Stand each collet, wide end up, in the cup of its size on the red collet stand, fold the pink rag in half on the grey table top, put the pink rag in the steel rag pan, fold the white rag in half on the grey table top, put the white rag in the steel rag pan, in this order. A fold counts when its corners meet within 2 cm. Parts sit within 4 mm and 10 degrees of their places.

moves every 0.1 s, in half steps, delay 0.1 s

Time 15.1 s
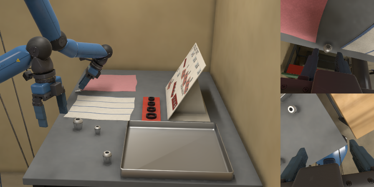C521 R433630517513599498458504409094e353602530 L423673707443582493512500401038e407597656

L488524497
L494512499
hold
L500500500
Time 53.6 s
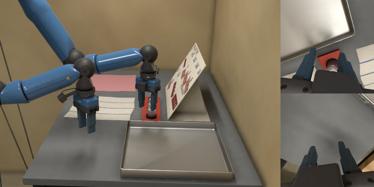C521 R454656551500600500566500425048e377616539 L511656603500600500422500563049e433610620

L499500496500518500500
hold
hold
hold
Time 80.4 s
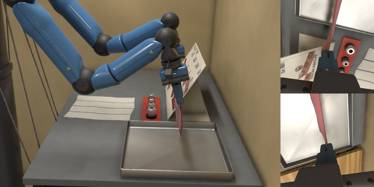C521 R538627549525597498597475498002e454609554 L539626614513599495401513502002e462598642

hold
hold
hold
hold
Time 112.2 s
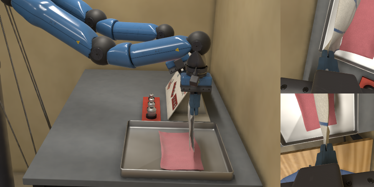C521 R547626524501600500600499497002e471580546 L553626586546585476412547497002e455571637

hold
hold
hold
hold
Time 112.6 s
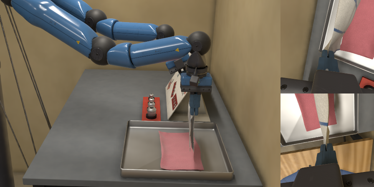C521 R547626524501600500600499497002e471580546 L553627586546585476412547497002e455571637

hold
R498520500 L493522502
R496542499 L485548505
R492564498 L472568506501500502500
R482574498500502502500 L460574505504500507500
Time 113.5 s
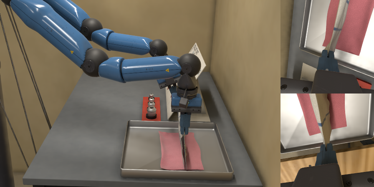C521 R537644523500600500600500496002e461593548 L540645588536591480407536500002e449581638

R419534505 L436520503512500526500
R423540504 L440526502513500524500
R434552503 L436542503511500521500
R444562503 L433556505510500519500
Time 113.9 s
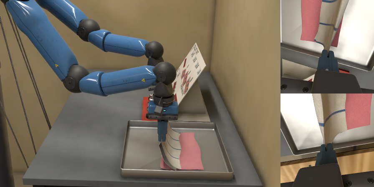C521 R519652524500600500600500496002e445608551 L525650588518598490402518502002e448581635

R450570502 L437572504505500512500
R454570501 L446578503
R458562502 L450574502501500502500
R460552503 L454562501501500504500
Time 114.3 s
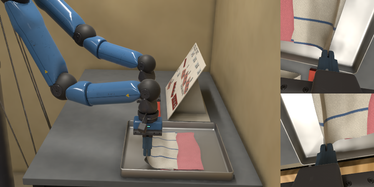C521 R508667525499600500600501496002e434615554 L512665589509599494400509503002e442588635

R465540502 L460548503501500504500
R473530500500500500526 L468536503503500505526
R484516500 L481520502
R494506501500500500500
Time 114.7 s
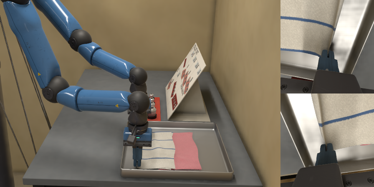C521 R500676525500600500600500496002e427618556 L503676589506600496400506503002e438592635

L496508501
hold
hold
hold
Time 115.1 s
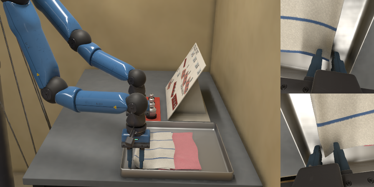C521 R499678525500600500600500496028e426619556 L502678589505600497400505503028e438592635

hold
hold
hold
hold
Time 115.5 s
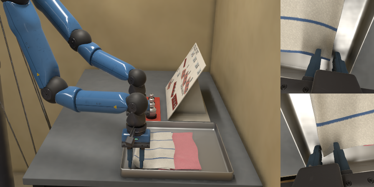C521 R499677525500600500600500496028e426619556 L502677589505600496400505503028e438592635

R500482500 L500482500
R498462500500500500504 L498460500500500500505
R490440500 L490440500
R484426498500500500531 L482426500500500500531
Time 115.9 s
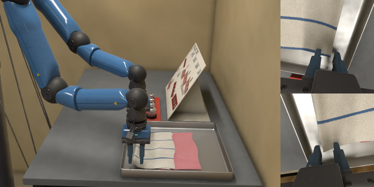C521 R499672525500600500600500496028e426619556 L502672589505600496400505503028e436595636

R476424496499500498500 L474424498
R472430497497500495525 L472432497500500500538
R476448496498500493500 L474450498
R484468496496500491500 L480468497
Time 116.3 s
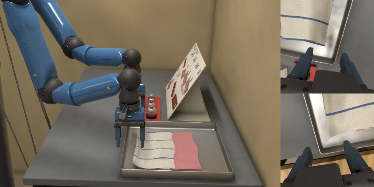C521 R494656524503600498600497496070e423620556 L497656588506600496400506503068e430601639

R492484498498500493500 L490484500
hold
hold
hold
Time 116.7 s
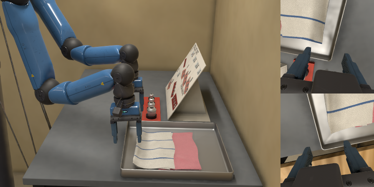C521 R492653524507600497600493496070e420621557 L495653588506600496400506503070e428603639

hold
hold
L498498500
hold
hold
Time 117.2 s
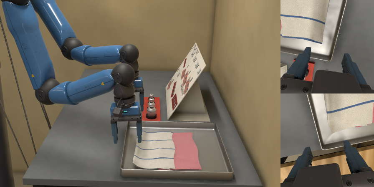C521 R493653524507600497600493496070e420621557 L495652588505600496400506503070e429602639

hold
R518508504500500500477
R537520509501500502460
R556536514501500504460
R572548515501500504460
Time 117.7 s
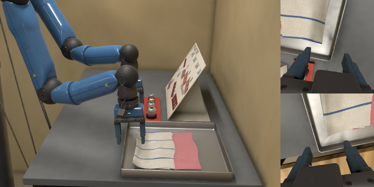C521 R496655525506600498600494496068e423620557 L495652588506600496400506503070e429602639

R572554515502500507460
R564556515503498505461
R547546511501500502500
R529530507501500502500
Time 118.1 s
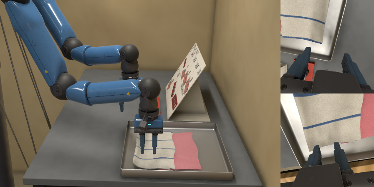C521 R512667528501600499600499497030e436614555 L495653588505600496400506503070e428602639

R512514503
hold
hold
hold
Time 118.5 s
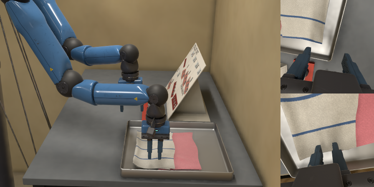C521 R516671529500600500600500497016e440612554 L495653588505600496400506503070e428602639

hold
hold
R500520502
R500538502
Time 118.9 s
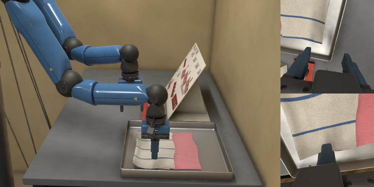C521 R516671529500600500600500497000e440612554 L495653588505600496400506503070e429602639

R500536500
R500524500
R492512498
R484504496
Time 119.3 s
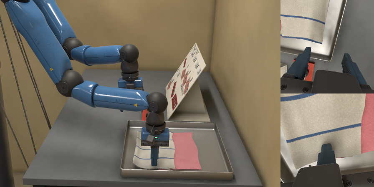C521 R516679529500600500600500497000e440612554 L495653588505600496400506503070e429602639

R479504495
R479504495
R486504497
R494500499
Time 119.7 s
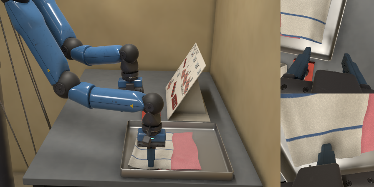C521 R512679528500600500600500497000e437614554 L495652588505600496400506503070e429602639

R496486501
R496466501500500500523
R490438500
R479422501500500500540
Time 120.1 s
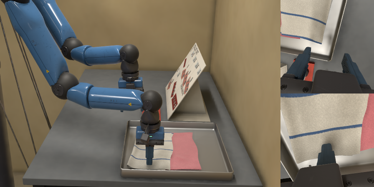C521 R511675528500600500600500497000e436614555 L495653588505600496400505503070e429602639

R473420502500500500540
R471426501500500500540
R477442501500500498540
R485462501499500498532
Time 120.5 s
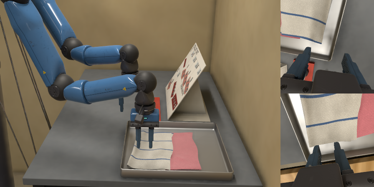C521 R506658529501600499600499497038e432616555 L495652588505600496400506503070e429602639

R494482501
R498494500500500500500
R500498500
hold
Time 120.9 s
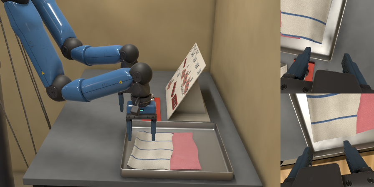C521 R504653529503600499600497497070e431617556 L495653588505600496400506503070e429602639

hold
R500500500
hold
hold
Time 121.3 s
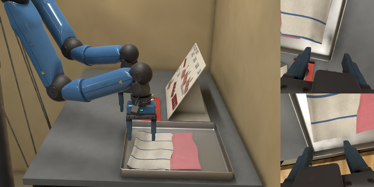C521 R504653529502600499600497497070e431617556 L495653588505600496400506503070e429602639

hold
hold
hold
hold
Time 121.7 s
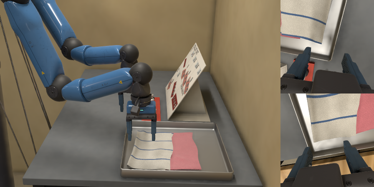C521 R504653529502600499600497497070e431617556 L495653588505600496400506503070e429602639

done
